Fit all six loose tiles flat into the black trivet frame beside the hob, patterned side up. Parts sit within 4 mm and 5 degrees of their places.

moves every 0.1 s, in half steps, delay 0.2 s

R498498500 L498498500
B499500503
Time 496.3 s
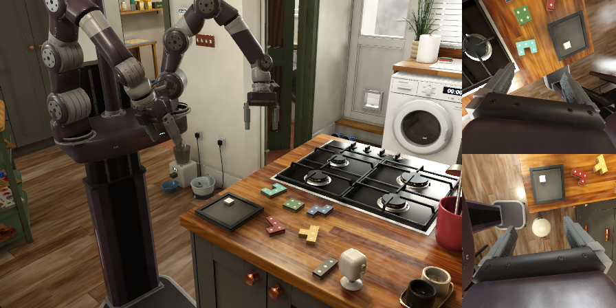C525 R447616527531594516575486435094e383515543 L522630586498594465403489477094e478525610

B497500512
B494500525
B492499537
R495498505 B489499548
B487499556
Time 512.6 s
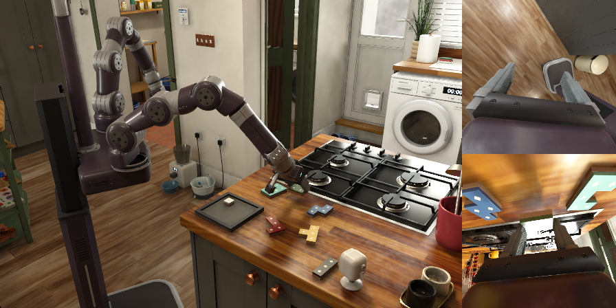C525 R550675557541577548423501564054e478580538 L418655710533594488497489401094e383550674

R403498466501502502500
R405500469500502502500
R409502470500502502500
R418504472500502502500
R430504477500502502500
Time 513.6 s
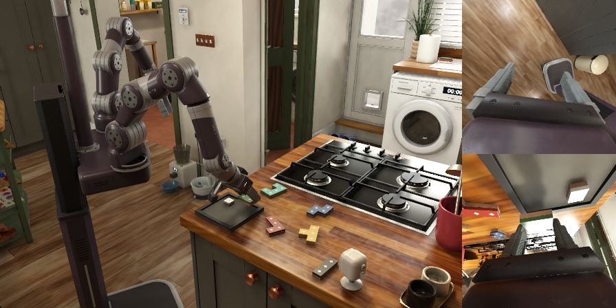C525 R507675543543578546427500568054e459565527 L418655710533594488497489401094e383550674

R496500499
hold
hold
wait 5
R500502500500500498500
R500504498
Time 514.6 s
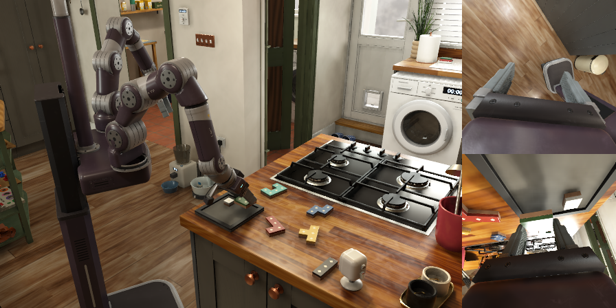C525 R505676542543578546427500568054e459565526 L418655710533594488497489401094e383550674

R501506496500500498500
R500506498
R498506500
R498508500
R498512500
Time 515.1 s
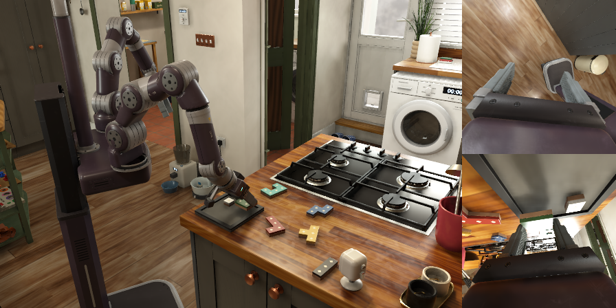C525 R505678542544577546427500568054e460567525 L418655710533594488497489401094e383550674

R498514500
R500512500
R502510500
hold
R500502500500500498510
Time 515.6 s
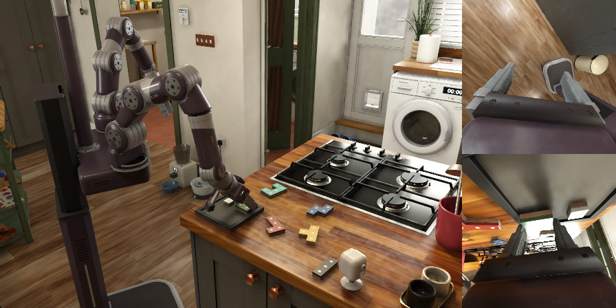C525 R506682542544577546427500568054e461570524 L418655710533594488497489401094e383550674

R498500500500500498509
hold
hold
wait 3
R498488500
R501478502
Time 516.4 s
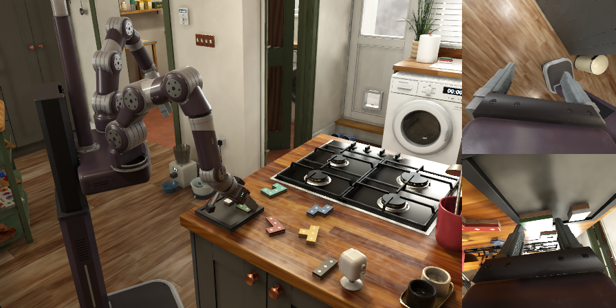C525 R506682542544577546427501568063e462571524 L418655710533594488497489401094e383550674

R511468513500504502500
R524462528500506502500
R542468549500510502500
R557478563498512501493
R563488571497514503500
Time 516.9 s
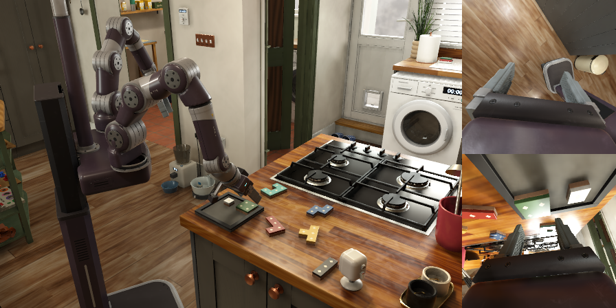C525 R510676546545578544429500571063e461566528 L418655710533594488497489401094e383550674

R562494568499514504487
R553500560500512502500
R545504550500510502493
R536506540500508502500
R525510531500508500500
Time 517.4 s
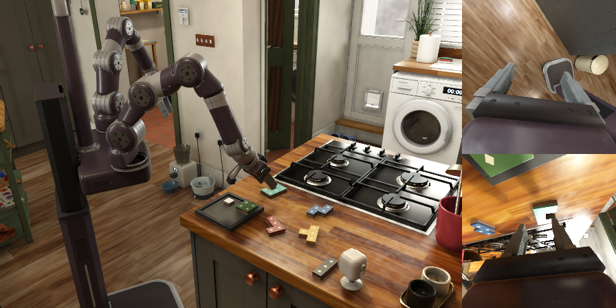C525 R526674564546580537438499579043e466566544 L418655710533594488497489401094e383550674

R516512518
R506510508
R502504500
R498500500500500500500
hold
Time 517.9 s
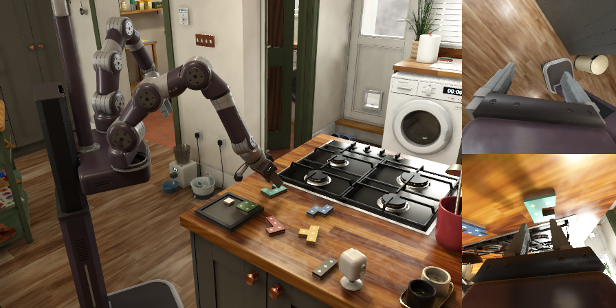C525 R532677570548581535442499581043e470570550 L418655710533594488497489401094e383550674

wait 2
R504506501
R508516502
R509520504498498500500
R509520504
R507520504
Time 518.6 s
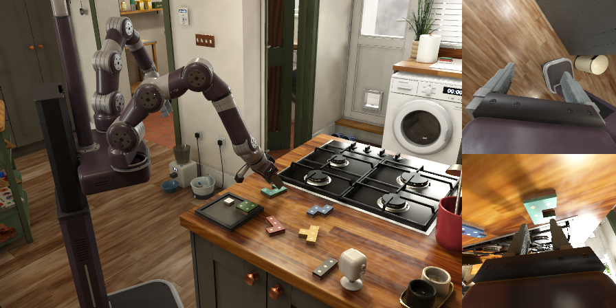C525 R533679570547581535442499581043e471572550 L418655710533594488497489401094e383550674

R501518502
R500514500
R499508498
R499502498
hold
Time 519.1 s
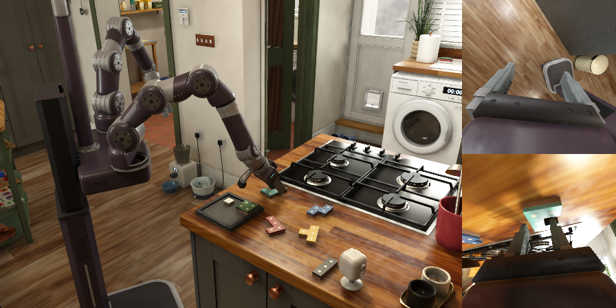C525 R535685571547581534441500581043e474577551 L418655710533594488497489401094e383550674

hold
R498498500500498500460
R498498500500498500460
R498498500500500500468
hold
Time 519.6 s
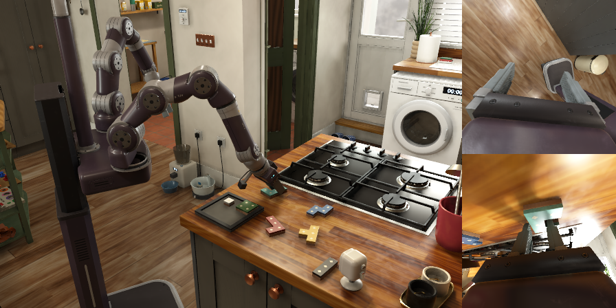C525 R535686571547581535440500580026e475577551 L418655710533594488497489401094e383550674

hold
hold
R498486500
R497472497
R487456485500498498500
R473448469500496498500
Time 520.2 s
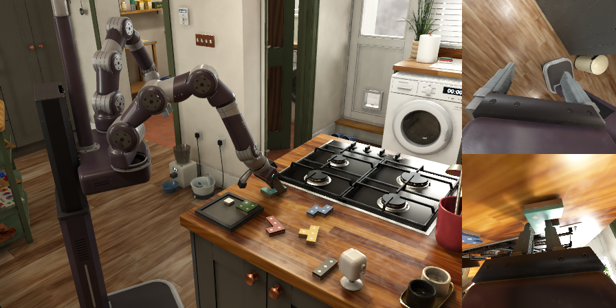C525 R535684571547581535441500580026e474576551 L418655710533594488497489401094e383550674

R454458445500494500500
R438474425500490500500
R430486415500490500500
R426492414500490502500
R426498414500488502500
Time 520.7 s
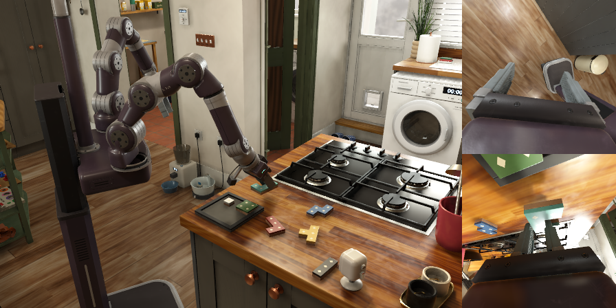C525 R524674558546581537436501577026e466566543 L418655710533594488497489401094e383550674

R428500415500490502500
R433504422500492502500
R440506432500492500500
R452508445500492500500
R461508456500494502500
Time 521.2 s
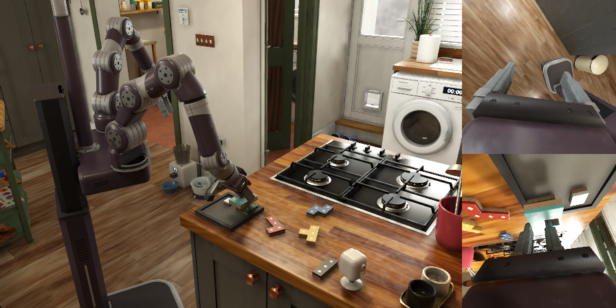C525 R505673536542580542429500571026e457563526 L418655710533594488497489401094e383550674

R474510471498496501500
R485510484
R491504494
hold
R498498500
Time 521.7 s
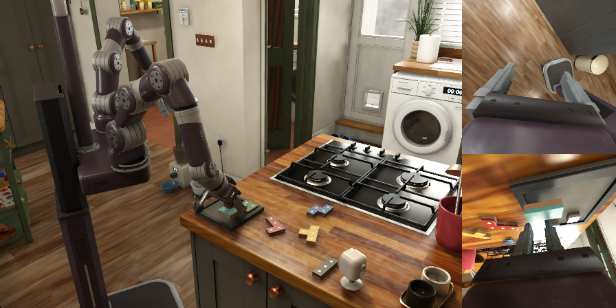C525 R497676528540581543427500568026e453564518 L418655710533594488497489401094e383550674

hold
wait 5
R498502500502498500500
R498504500
R498506500502498499500
R498506500
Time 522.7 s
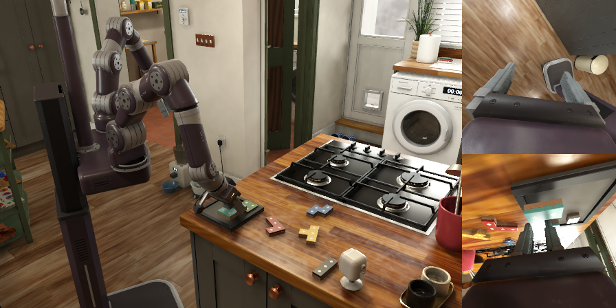C525 R497677528540581544426500567026e454565517 L418655710533594488497489401094e383550674

R498506500
R498508500
R498510500
R498514500
R498514500
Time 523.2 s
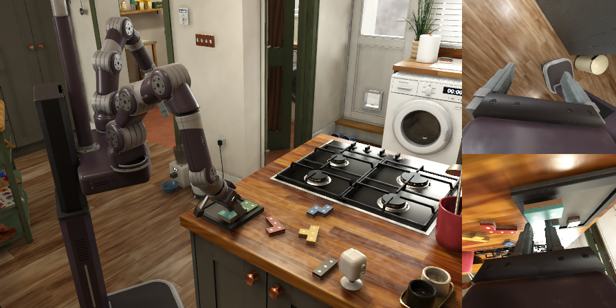C525 R497679528540580545426500567026e455567516 L418655710533594488497489401094e383550674

R500510498
R499508498500500500500
R499506498500500500510
R497504497500500502509
R499502498500500502500
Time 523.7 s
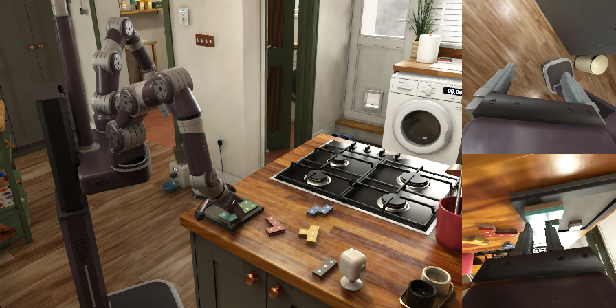C525 R498682528540580545426500567026e456570515 L418655710533594488497489401094e383550674

hold
R498498501
hold
hold
hold
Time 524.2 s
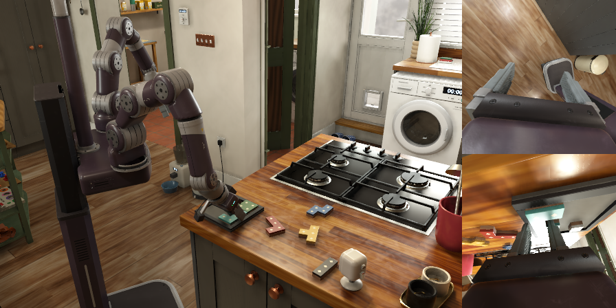C525 R497682527540580545426499567035e457570514 L418655710533594488497489401094e383550674

R498486500
R502474500
R524466504500500498500
R550464508501500496500
R575472512503500497500
R596480513503500495509
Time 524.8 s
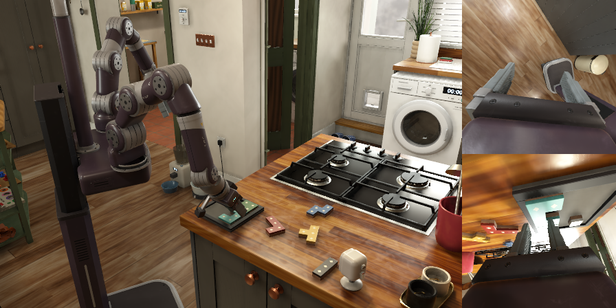C525 R500678528540580545426500567035e456567517 L418655710533594488497489401094e383550674

R604486513503500495500
R604488513503498497510
R606490513503500497500
R604494513503502497509
R603498515
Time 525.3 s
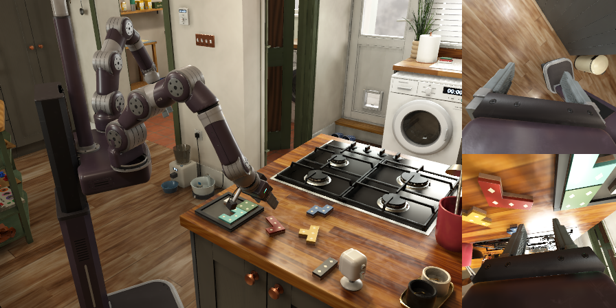C525 R525673531541578547425500566053e465571522 L418655710533594488497489401094e383550674

R600500514500502498509
R592500512
R580502509
R564506507499504498500
R548508507
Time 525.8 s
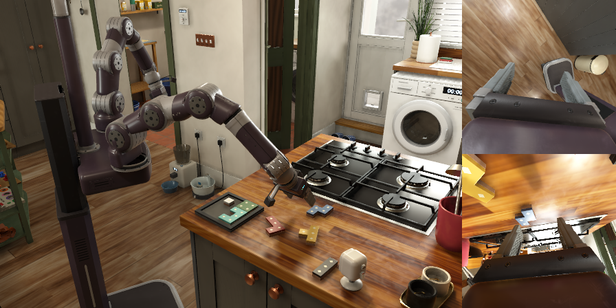C525 R553674534541578548425499566071e477586525 L418655710533594488497489401094e383550674

R530508503
R516508502
R506506501
hold
R498498500
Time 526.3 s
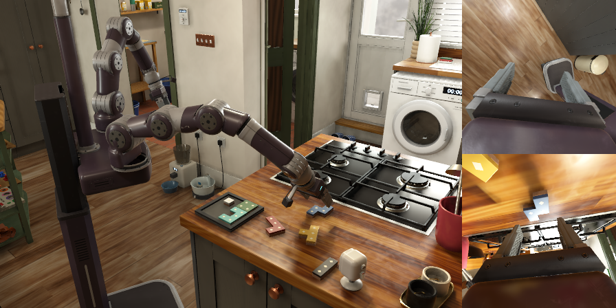C525 R564677535542578546426499568071e482597527 L418655710533594488497489401094e383550674

hold
hold
R503506505
R508516510
R509522513
R509524513
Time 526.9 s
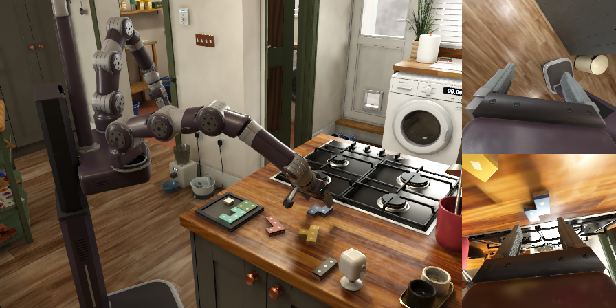C525 R565678535542578546426500568071e483599527 L418655710533594488497489401094e383550674

R506524510500498498500
R501520504
R500512502
R498508501
hold
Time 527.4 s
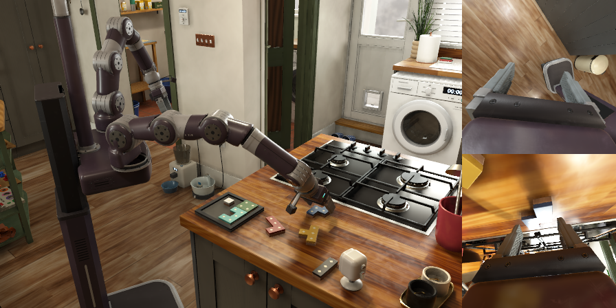C525 R568685538542578547426500567071e485606528 L418655710533594488497489401094e383550674

R498500500
hold
R498496500500500500460
R498496500500500500460
R498496500500500500460
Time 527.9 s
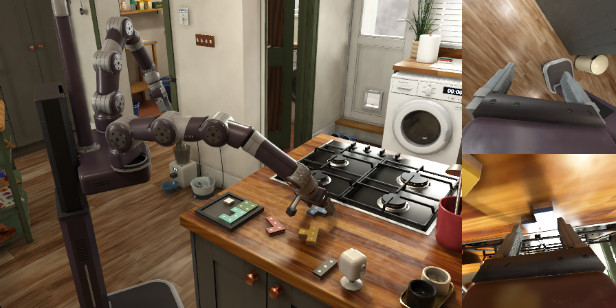C525 R568686538542577547426500567071e485607528 L418655710533594488497489401094e383550674

R498498501500500500490
R498498501500500500490
R496498501500500500490
hold
R498498500
hold
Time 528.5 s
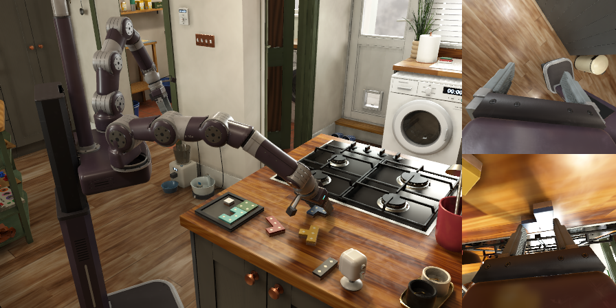C525 R568686538542578547426500567054e485607528 L418655710533594488497489401094e383550674

hold
hold
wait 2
R496498501
hold
hold
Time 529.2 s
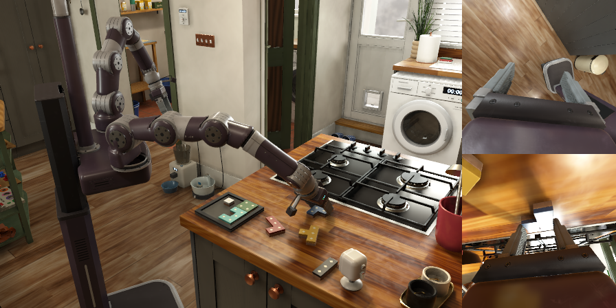C525 R568686538542578547426500567054e485608528 L418655710533594488497489401094e383550674

hold
R498484501
R496470501500502500500
R485452501500508500500
R471440499500514500500
R453448499500524500500
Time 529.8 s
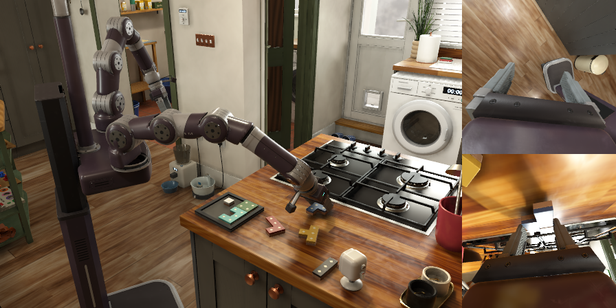C525 R567682538543578546427500568054e484604528 L418655710533594488497489401094e383550674

R438464499500532500500
R430476499500536500500
R428482499501538502500
R429488497501538502500
R431492498500538502500
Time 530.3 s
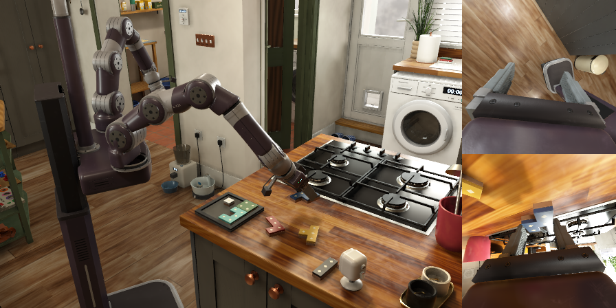C525 R553671538555577532449501586054e475579532 L418655710533594488497489401094e383550674

R430494499500538502500
R430494501501536502500e459468525
R430496501502536500500e459474525 Le500498500
R432498500502538500500
R434500500501538502500
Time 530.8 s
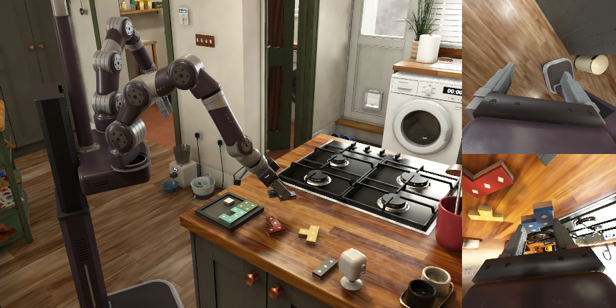C525 R535669538563577511483500598054e463566539 L418655710533594488497489401094e383550674

R434500502501536502500
R434500500502536500500
R435500498500538500500
R436502499500538500500
R435504498500538500500
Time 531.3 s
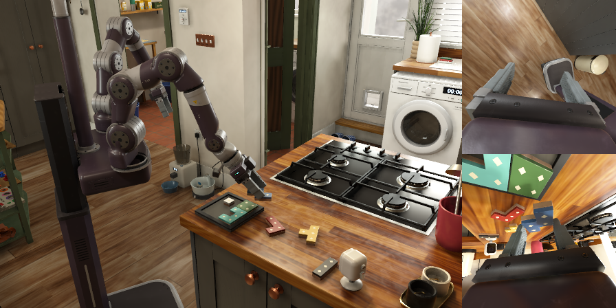C525 R517669538562578489518500598054e451562547 L418655710533594488497489401094e383550674

R435504497500538500500
R437508497502538500500
R443510498500536500500
R449510498500532500500
R457512498500526500500
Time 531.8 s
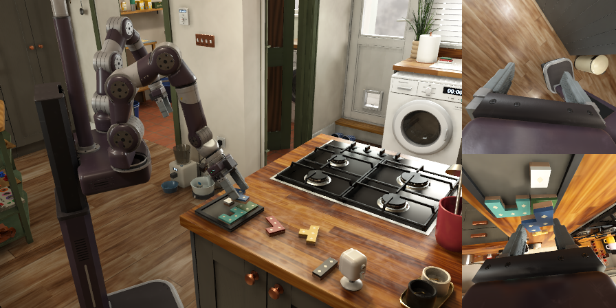C525 R499671538554578468551500586054e447559554 L418655710533594488497489401094e383550674

R466514496500520500500
R476514496500514500500
R488512499500508500500
R494508501
hold
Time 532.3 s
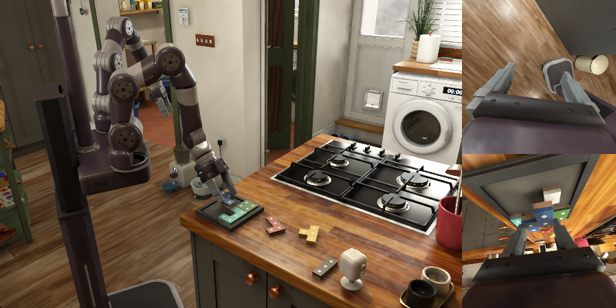C525 R490674538547578457567500574054e449561560 L418655710533594488497489401094e383550674

hold
R499498498
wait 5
R500502490498500501500
R500506482
R498506481498500501500
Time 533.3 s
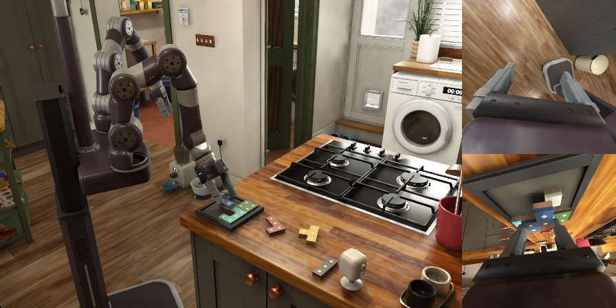C525 R489675538546578457568501574054e450562560 L418655710533594488497489401094e383550674

R499504485498500501500
R498502491
R499500496498500500500
hold
R498498500
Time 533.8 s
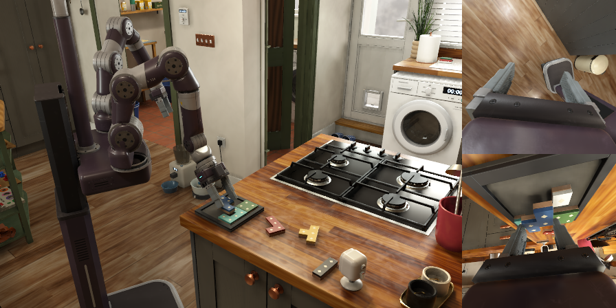C525 R489677534545577455568503573054e452563558 L418655710533594488497489401094e383550674

hold
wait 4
R498500500
R498502500500502502500
R499502498
R499502498
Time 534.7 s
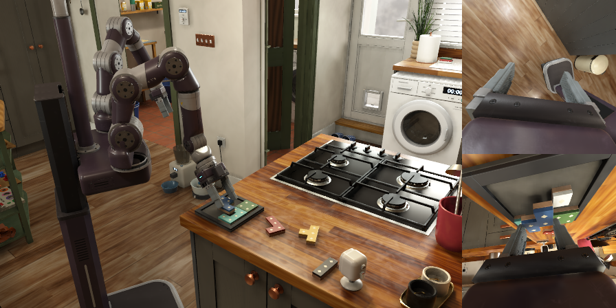C525 R489677534545577455568504573054e452564559 L418655710533594488497489401094e383550674

R498504500
R498508500
R498512500
R499516498
R500514498
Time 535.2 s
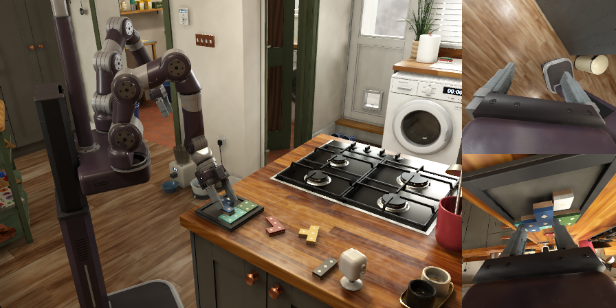C525 R489679534544577454568504573054e453565559 L418655710533594488497489401094e383550674

R500510498
R500506498
R499502498500500500510
R499500498500500500509
hold
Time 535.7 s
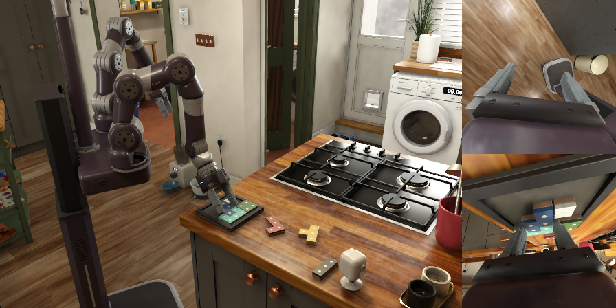C525 R490682534544577454568504573059e456568559 L418655710533594488497489401094e383550674

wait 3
R498498500
R498496500
R499488498
R503478495
R520472476497504503500
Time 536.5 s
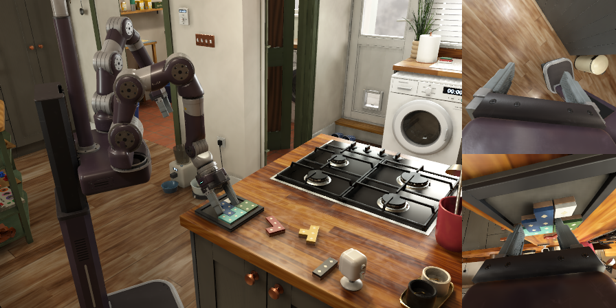C525 R490682534544577454568504573063e456568559 L418655710533594488497489401094e383550674

R539472458494508507500
R557478442492510508500
R569482428492512508508
R572486423496512509500
R572490425500510508507
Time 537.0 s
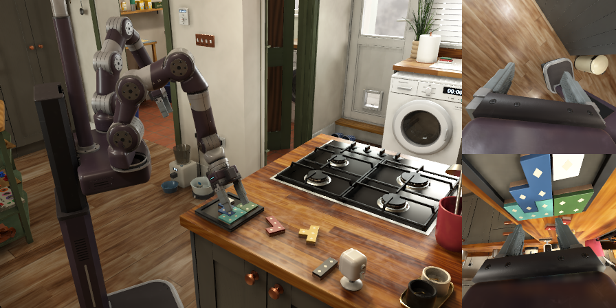C525 R500675524537577448572511568063e457564554 L418655710533593488497489401094e383550674

R574492423502508507500
R574492423503504505508
R574492425505502503500
R574494423506502499507
R572496423505500495500
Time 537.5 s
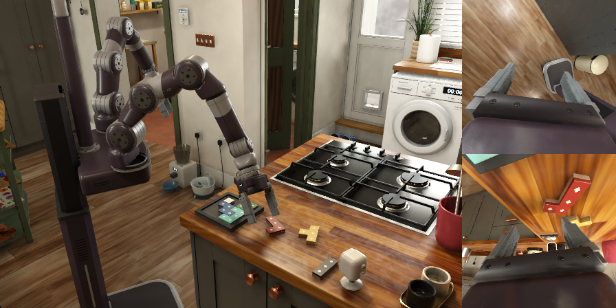C525 R519674503526581448576516563087e467567542 L418655710533594488497489401094e383550674

R574496423506498491500
R574496423505494489500
R574498423503492486500
R568500430501494486500
R558502438499494485500
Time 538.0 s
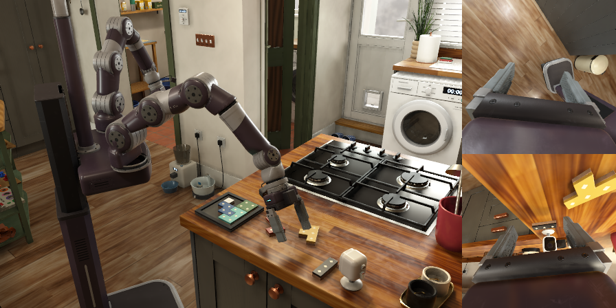C525 R539674482531583454576508565094e473577528 L418655710533594488497489401094e383550674

R547504452497494485500
R536506461495494486500
R525508475
R513508487497498495500
R505504495
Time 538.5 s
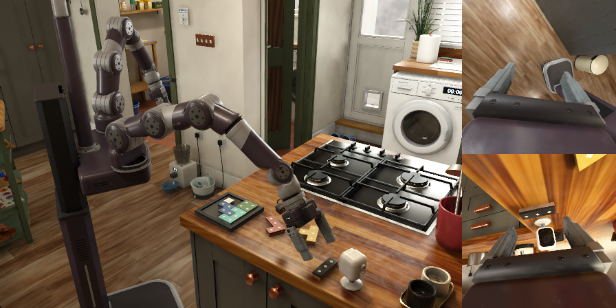C525 R553677467542579455573500568094e477590519 L418655710533594488497489401094e383550674

hold
hold
hold
hold
R503506495500498500500
R507514489
